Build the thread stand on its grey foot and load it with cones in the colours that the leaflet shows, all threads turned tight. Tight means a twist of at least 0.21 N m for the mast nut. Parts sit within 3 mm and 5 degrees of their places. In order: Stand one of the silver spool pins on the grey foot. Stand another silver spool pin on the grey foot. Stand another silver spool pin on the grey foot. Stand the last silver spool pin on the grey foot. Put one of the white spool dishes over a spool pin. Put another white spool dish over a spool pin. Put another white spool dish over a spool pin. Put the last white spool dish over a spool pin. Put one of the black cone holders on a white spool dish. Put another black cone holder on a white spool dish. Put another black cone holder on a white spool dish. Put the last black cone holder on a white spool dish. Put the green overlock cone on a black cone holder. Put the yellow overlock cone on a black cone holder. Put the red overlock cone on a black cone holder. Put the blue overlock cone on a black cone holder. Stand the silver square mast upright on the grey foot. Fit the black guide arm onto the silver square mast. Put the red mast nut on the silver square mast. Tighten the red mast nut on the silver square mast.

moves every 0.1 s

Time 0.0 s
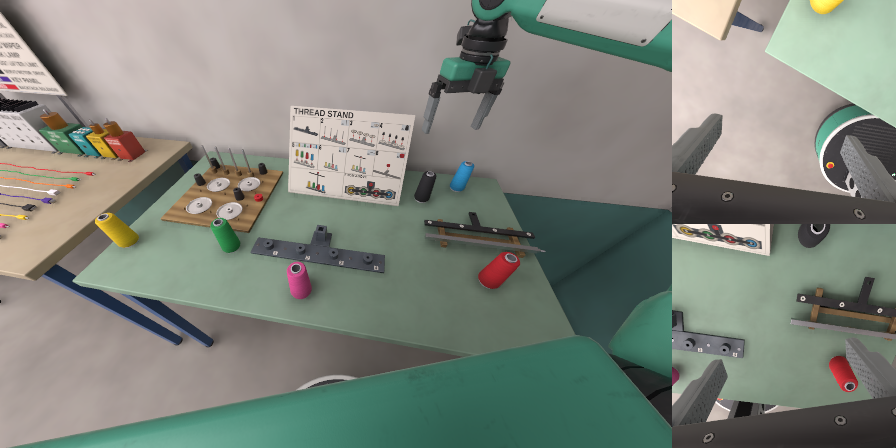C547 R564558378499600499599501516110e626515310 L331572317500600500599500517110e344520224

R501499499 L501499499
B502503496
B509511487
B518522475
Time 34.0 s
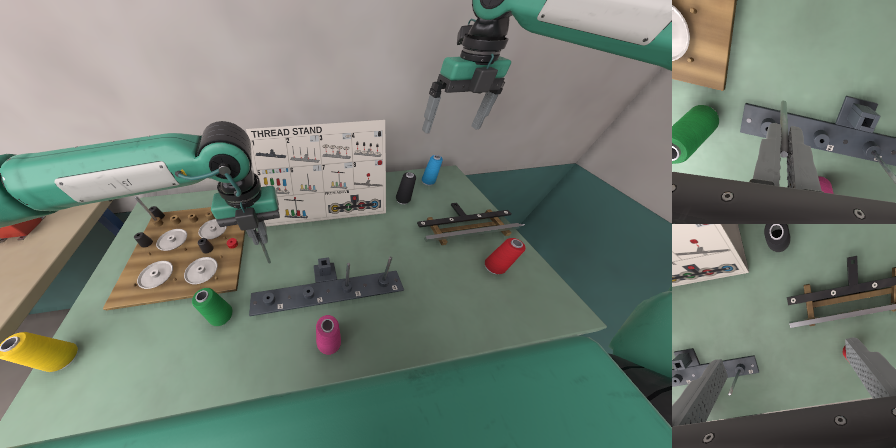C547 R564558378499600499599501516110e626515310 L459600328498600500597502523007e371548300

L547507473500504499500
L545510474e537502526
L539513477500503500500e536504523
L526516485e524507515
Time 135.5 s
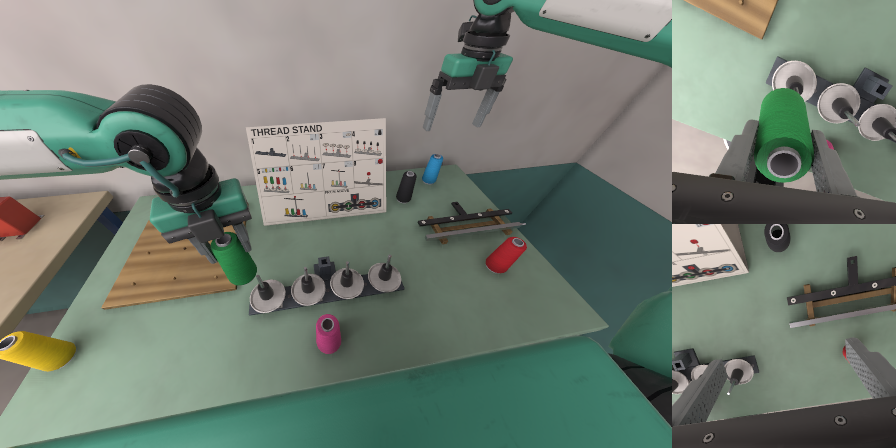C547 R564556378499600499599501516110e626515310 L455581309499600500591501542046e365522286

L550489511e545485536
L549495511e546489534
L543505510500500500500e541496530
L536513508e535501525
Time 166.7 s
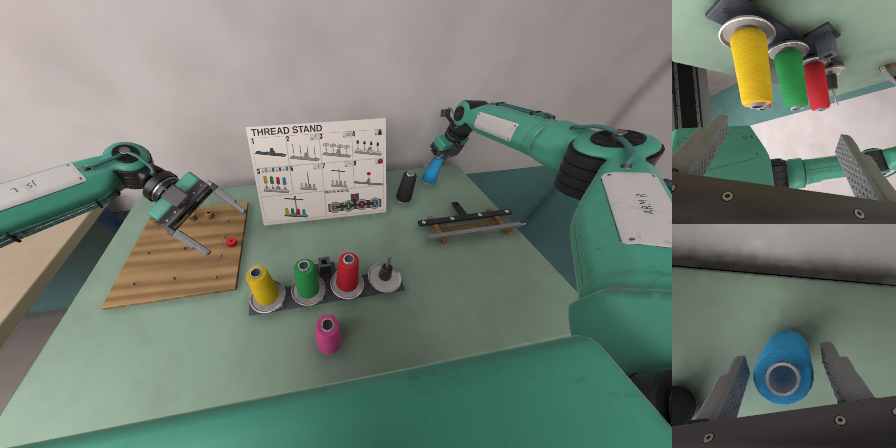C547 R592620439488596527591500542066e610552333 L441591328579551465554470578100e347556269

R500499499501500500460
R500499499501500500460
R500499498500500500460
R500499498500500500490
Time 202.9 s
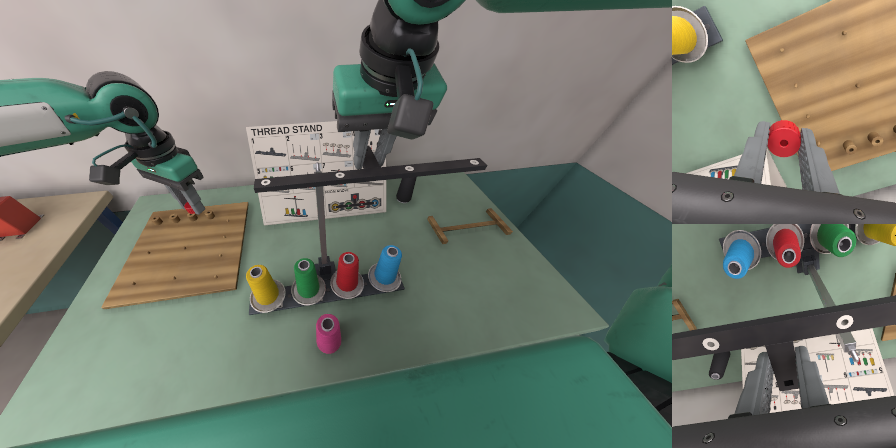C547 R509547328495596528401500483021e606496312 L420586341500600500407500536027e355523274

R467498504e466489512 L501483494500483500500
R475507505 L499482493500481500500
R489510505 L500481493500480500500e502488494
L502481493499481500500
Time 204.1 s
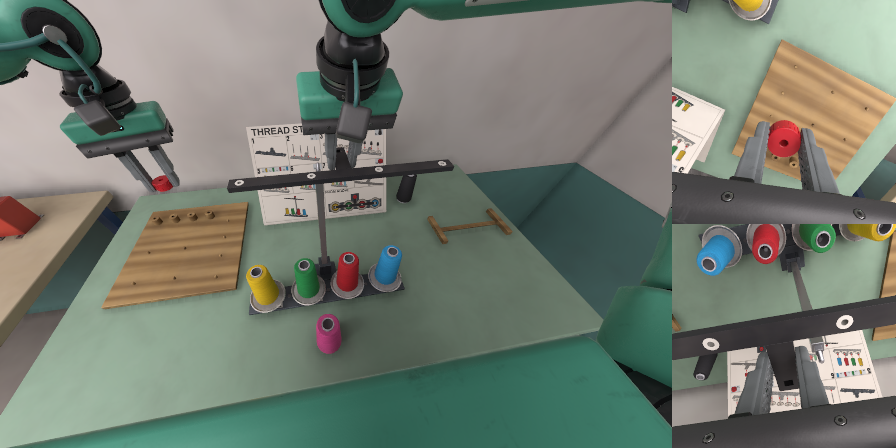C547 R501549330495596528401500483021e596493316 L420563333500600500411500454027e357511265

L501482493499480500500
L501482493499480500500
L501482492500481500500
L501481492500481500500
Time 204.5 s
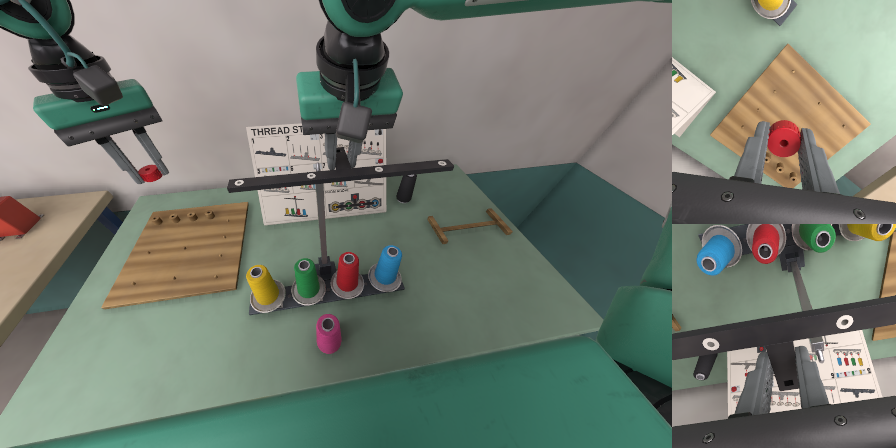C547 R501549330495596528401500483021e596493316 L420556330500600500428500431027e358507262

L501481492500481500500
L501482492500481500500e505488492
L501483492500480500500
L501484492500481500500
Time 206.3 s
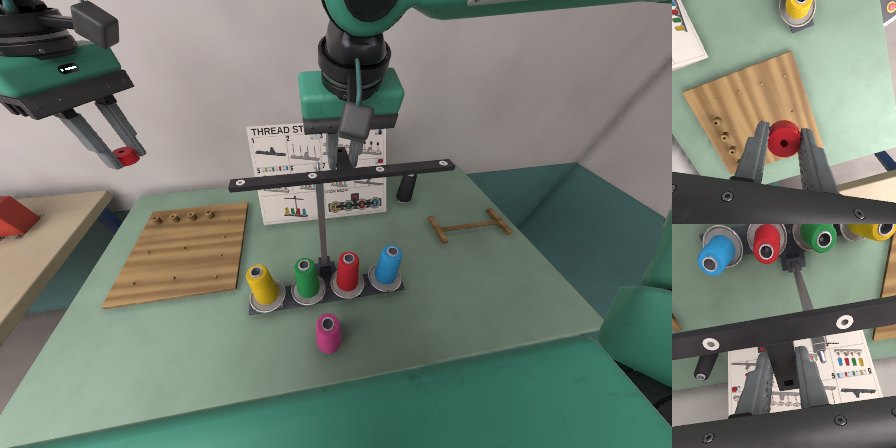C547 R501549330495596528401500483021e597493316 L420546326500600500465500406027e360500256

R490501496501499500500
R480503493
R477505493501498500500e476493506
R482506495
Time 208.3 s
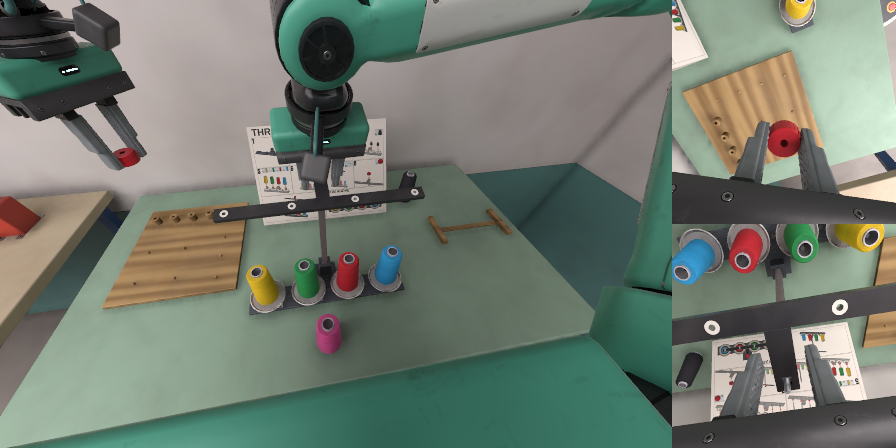C547 R492557328494595530402500481038e587493320 L420546326500600500465500406027e360500256

R501496499
R502489499499502501500
R503483498497505502500
R504481498494510504500
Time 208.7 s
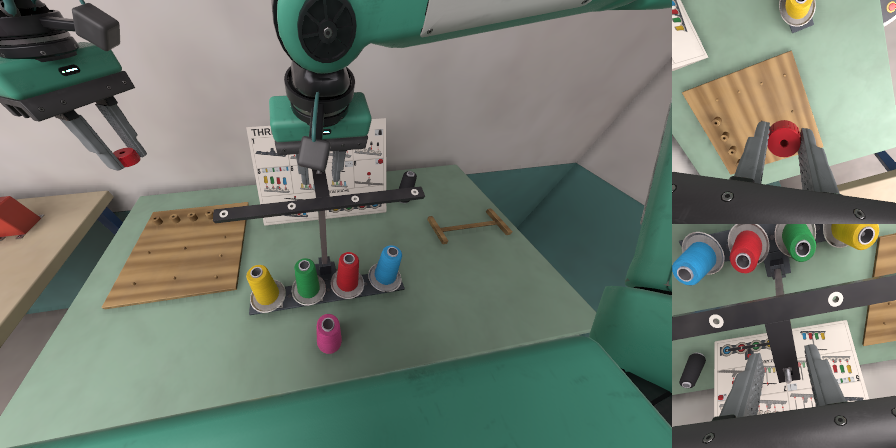C547 R493553328494596528401498484038e588493319 L420546326500600500465500406027e360500256

R506482498492514505500
R510484498492516506500e513499494
R513486497492516506500e516500493 L505497499
R515488497492516506500e519503494 L515491500
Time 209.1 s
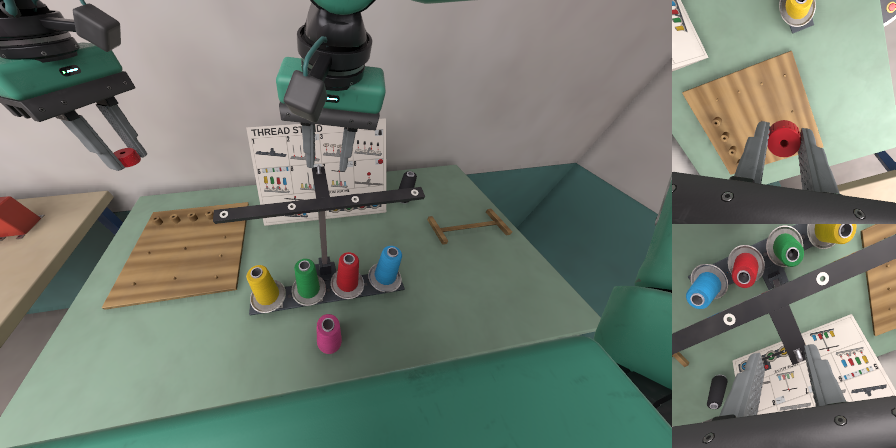C547 R496547327491598518401490507038e594492316 L421546326500600500465500406027e360500256

R517491497491516506500e520506494 L528487501
R519493498491516506500 L543488503
R520495498492516506500 L552491503
R520496498492516506500 L556493504
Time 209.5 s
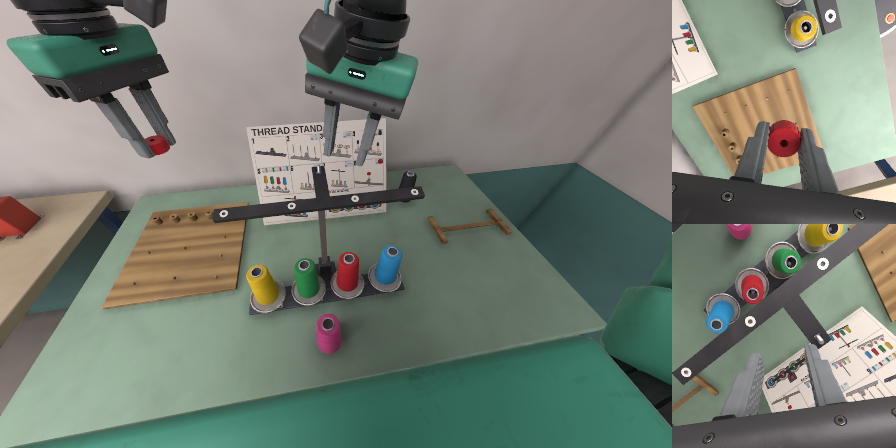C547 R503544327486599509406484531038e603495314 L436542327499600500465500406027e369493263

R519497497492516506516 L556495503e537480525
R518498497491516505500 L556497503e539481524
R518499498491516505500 L555497503e540484524
R518500498492516506500 L556498503500500499500e541487524
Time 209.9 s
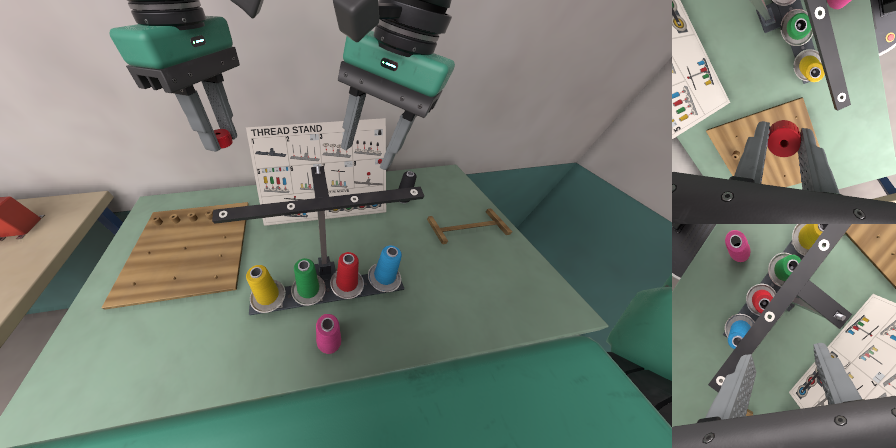C547 R510543326479598501418482554054e613500310 L459540329499600500465500406027e385485273

R519501498492516506500 L555500504
R519501498492516506500 L555501504
R517501498492516506500e523514488 L553503503
R517502498491516506500e522514487 L552506503
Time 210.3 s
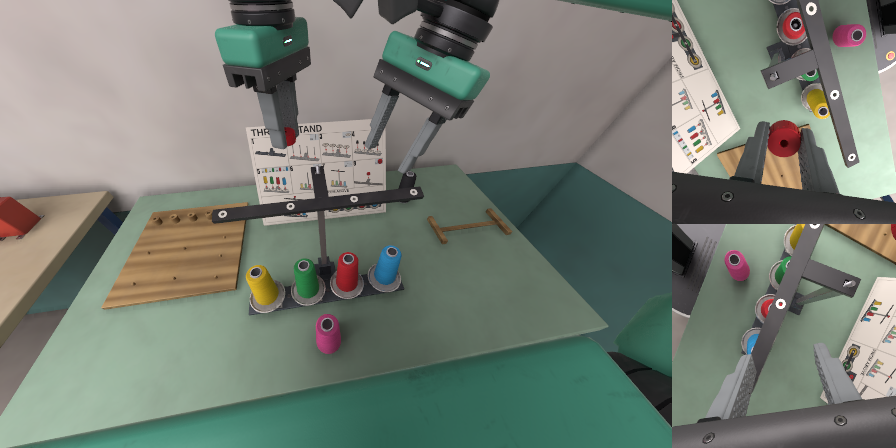C547 R518544326470595495435483574054e623506305 L482541331500600500465500406027e403481282

R517502498491516505500 L543510502
R516503498492516505500 L527514501
R515503498492515506500 L512514500
R515503498492515506500 L502508499
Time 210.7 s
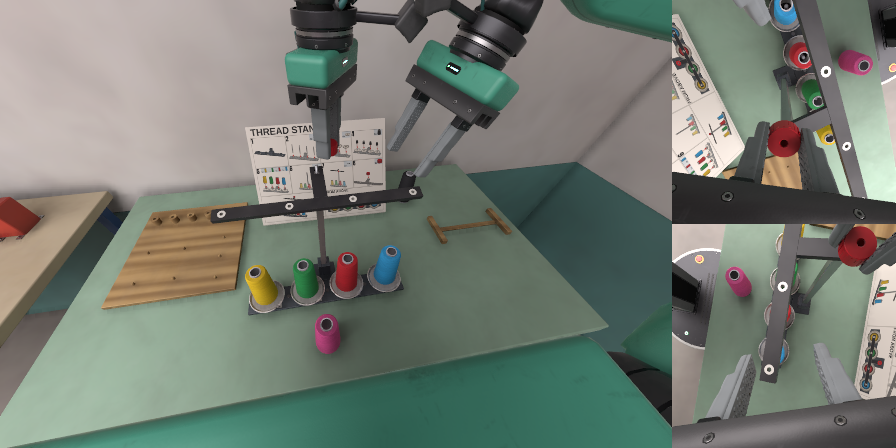C547 R525545326460591491455489588054e632513300 L495546332500600500465500406027e414481288

R515505498492516506500
R515506499492516505500e519518485
R513507499492514505500e516516486
R509506498494511504500
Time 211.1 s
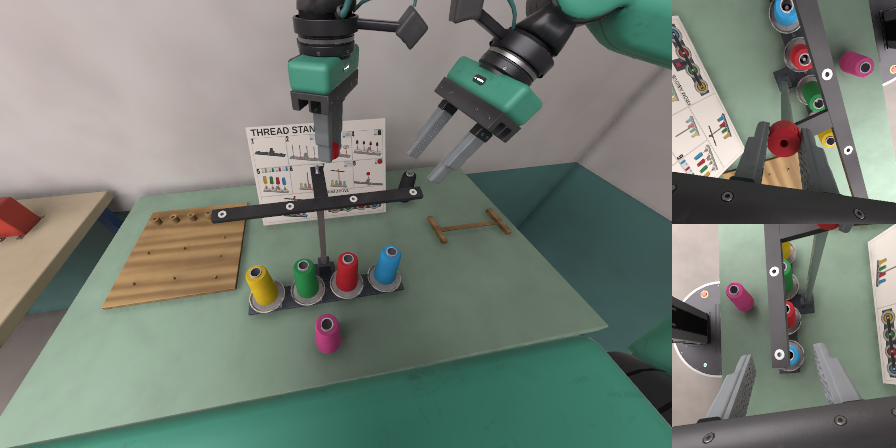C547 R531548326452587491474496596054e641521294 L496547333500600500465500406027e414481288

R504504499496508503500
R501501499
hold
hold
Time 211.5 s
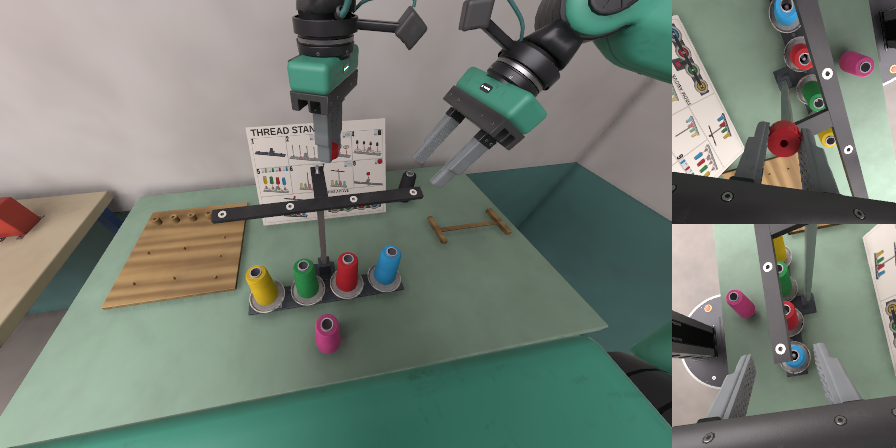C547 R533549326448585491483500599054e643524292 L495547333500600500465500406027e414481288

hold
hold
hold
R498499499 L498499499
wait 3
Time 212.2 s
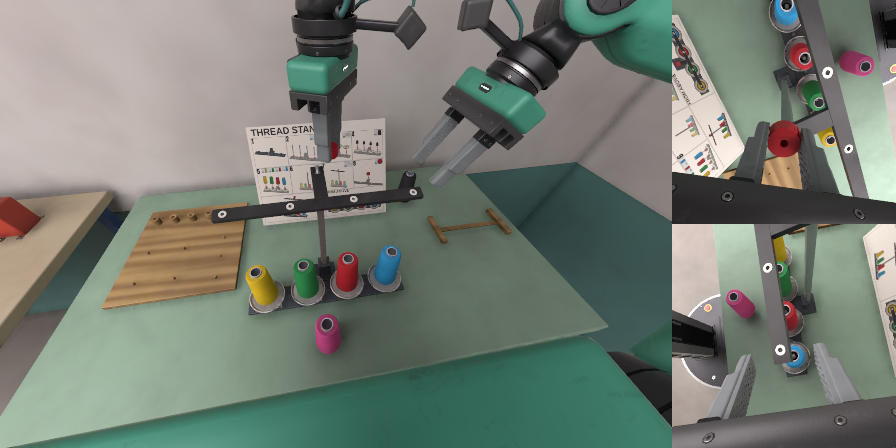C547 R533549326448585491483500599054e643523292 L495547333500600500465500406027e414481288

R494506495 L491504498
R489513492 L484508497501500500500
R485518492 L484511497
R485519495500500500470 L490510498
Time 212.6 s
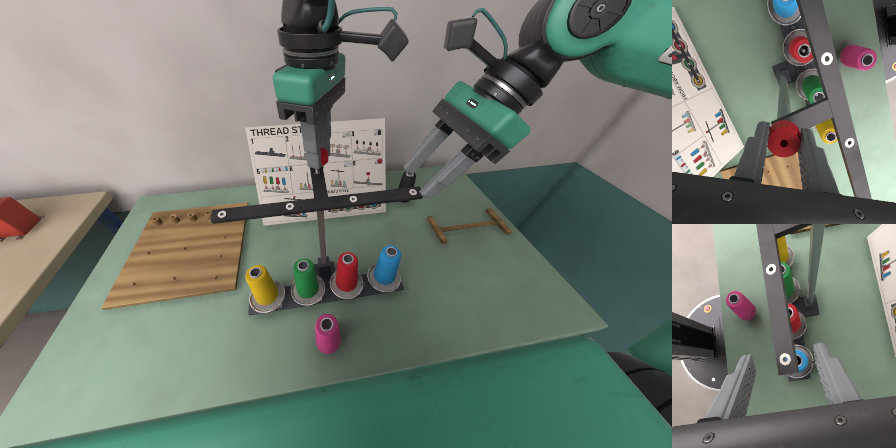C547 R529554324448585491483500599054e642523294 L491550332500600501465501406027e410482287

R488519497e495497507 L496511499500500501500
R491516497 L499510499
R494509498501500500500 L500510498
L499509499
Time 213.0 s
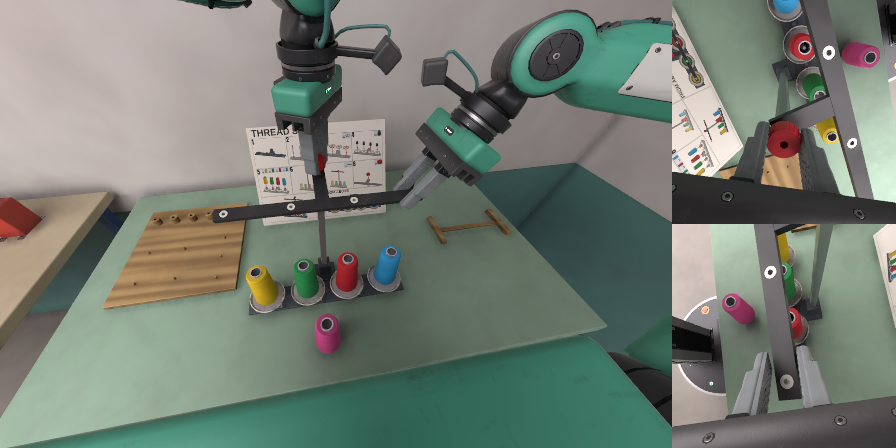C547 R526561323448585491483500599024e640523296 L490552332500600501465501406027e409482288

hold
hold
R499498497
hold
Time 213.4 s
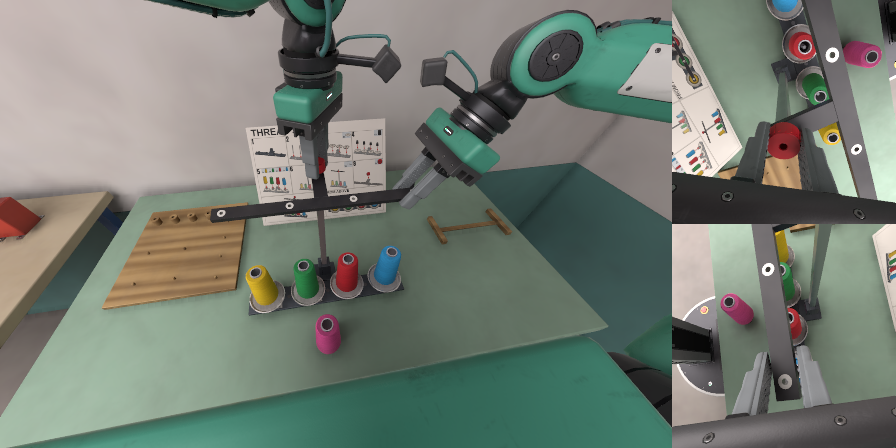C547 R525561323448585491483500599024e640523296 L490554332499600501465500406026e409483288

hold
hold
L499500499500523500500
L499501499500545500500
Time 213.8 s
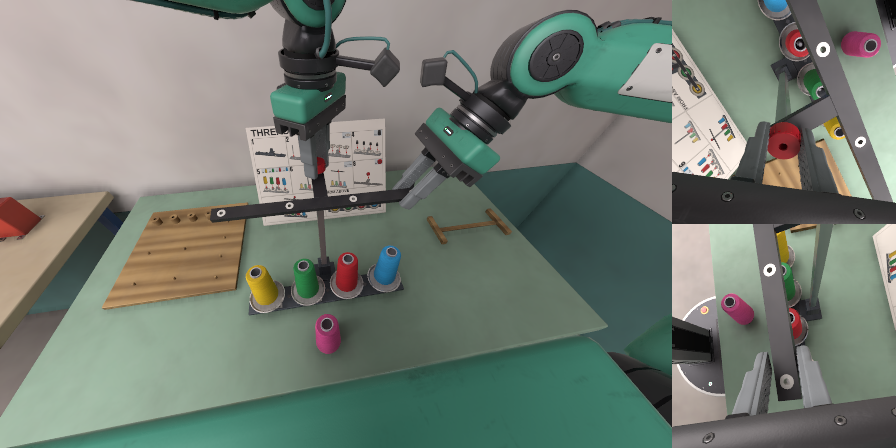C547 R525561323448585491483500599024e640523296 L490554332499600501446500416026e409484289

L499501499500555500500e488523518
L499502499500556500500
L499502498500556501500
L499502498499556501500
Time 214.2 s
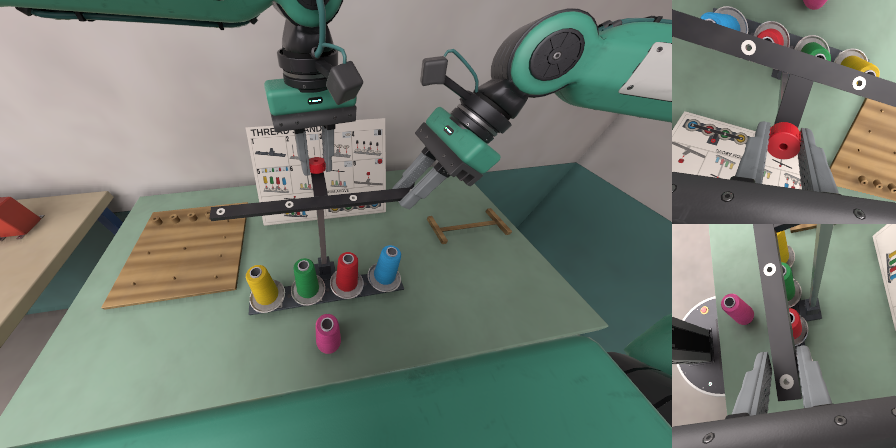C547 R525561323448585491483500599024e640523296 L490554332499600502404500471026e404493296

L499501498499556501500
L499501499499557500500e496522515
L499501499500557500500
L500501498500557501500
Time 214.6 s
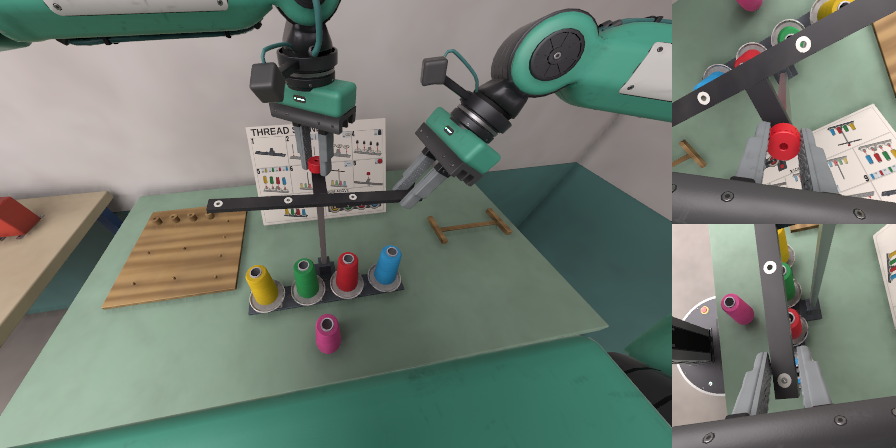C547 R525561323448585491483500599024e640523296 L490554332499600501418499558026e402502302

L500502497500557501500
L499501498499557501500
L499501498499557501500e499521512
L499501498500557501500
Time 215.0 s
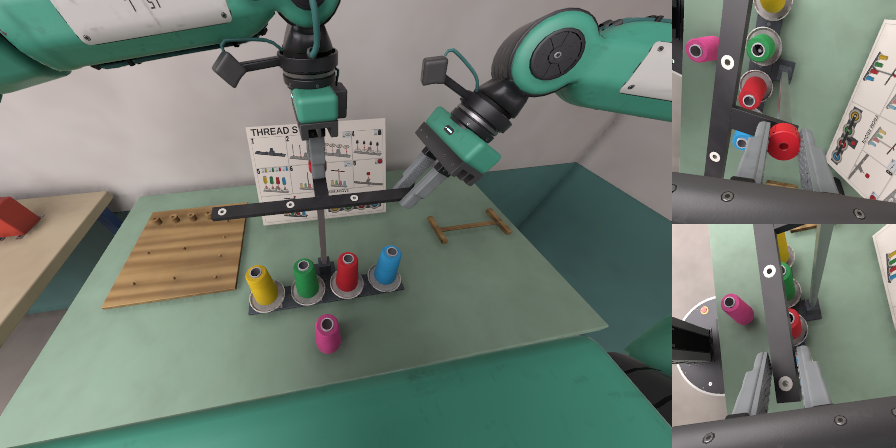C547 R525561323448585491483500599024e640523296 L490555332499600501486499599026e401511307

L499501498500557501500
L499501498500557501500
L499500498499558501500e502515508
L499500498499556501500e501503502
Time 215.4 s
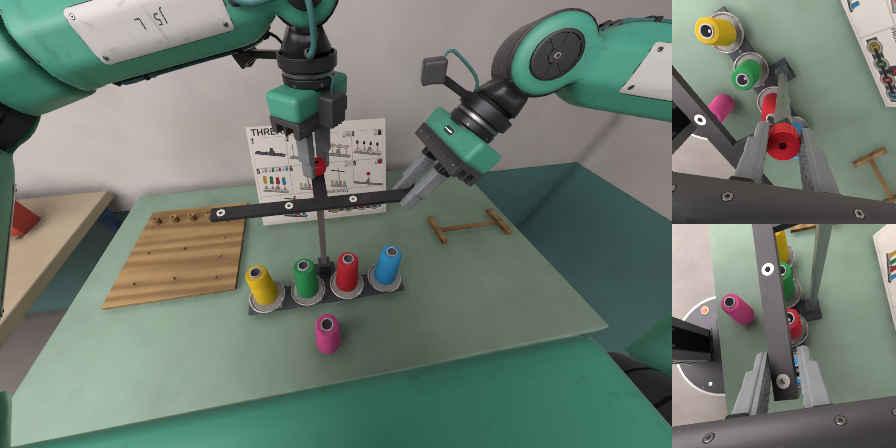C547 R525561323448585491483500599024e640523296 L490555332499600502554499584027e401518311

L499500497499542501500
L499500497499528501500
L499500498499520501500
L500500498499519501500e502503502
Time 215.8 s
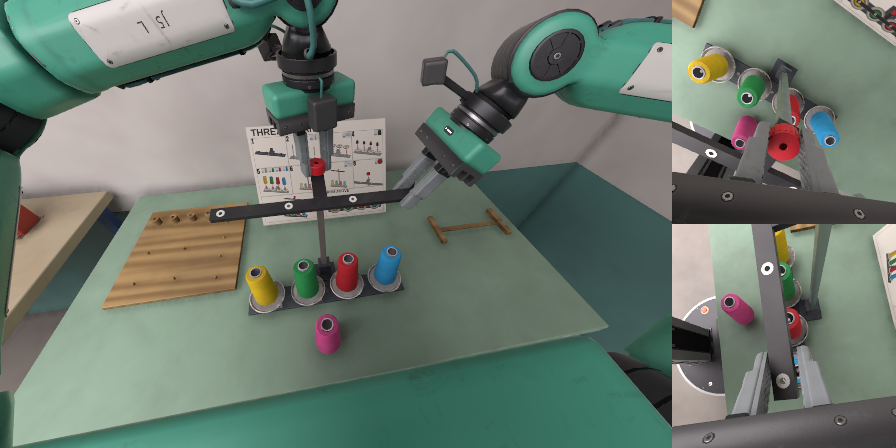C547 R525561323448585491483500599024e640523296 L490555332499600502587500550026e401519312

L500500497500519501500e501496499
L499500497500521501500e500493497
L499499498499533501500e500500500
L499499498499547501500e501498499
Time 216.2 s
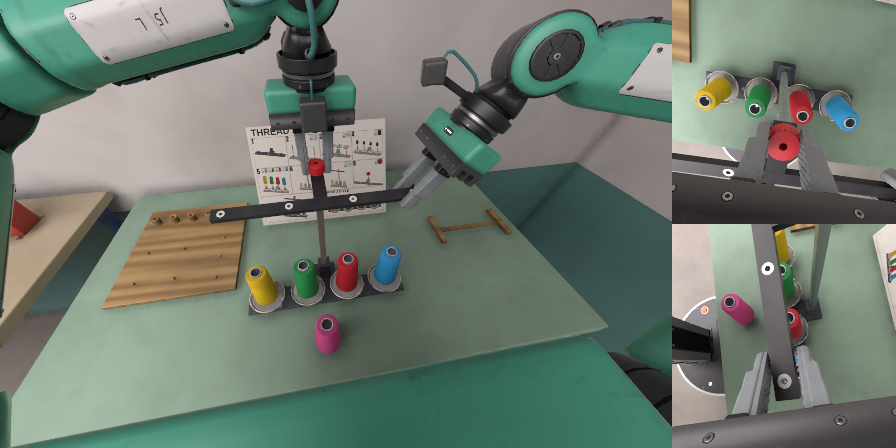C547 R525561323448585491483500599024e640523296 L490555332499600501600501507026e401518311

L499499498500555501500e501502501
L499499497500556501500e501501501
L499498498500557501500e501501501
L500498498500554500500
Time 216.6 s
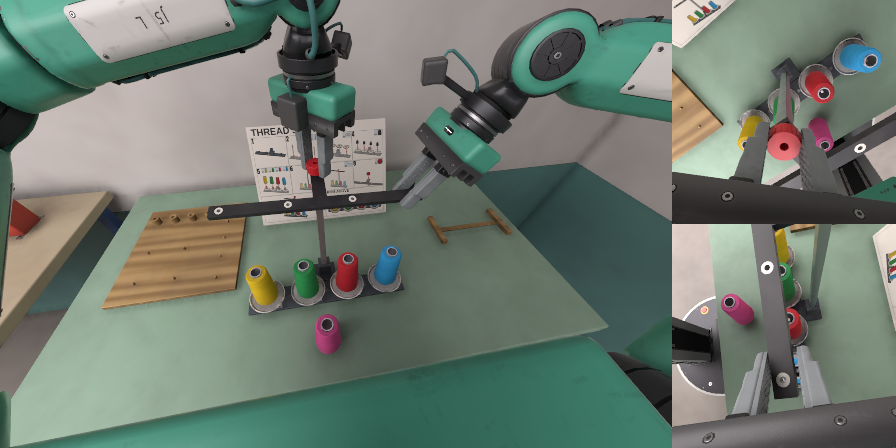C547 R525561323448585491483500599024e640523296 L490555332499600502574502433027e401517311

L500498498499534500500
hold
hold
hold
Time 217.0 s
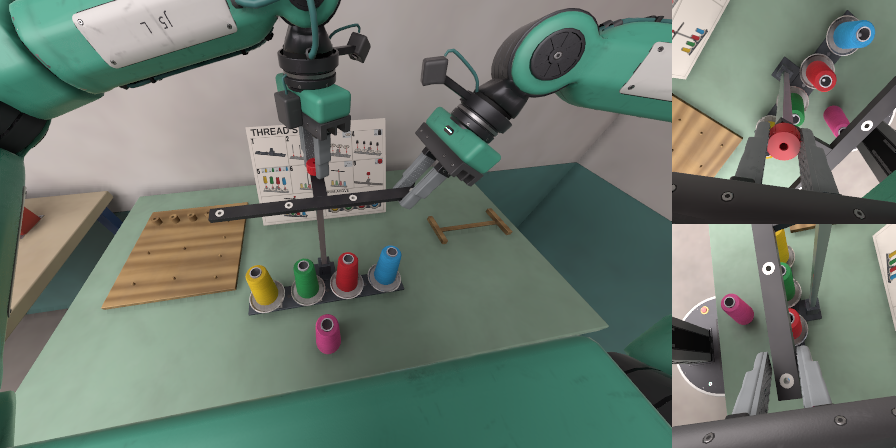C547 R525561323448585491483500599024e640523296 L490555332498600502559502419026e402519312

hold
L499498498
L499497498
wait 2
L499498498499500499514
L499498498
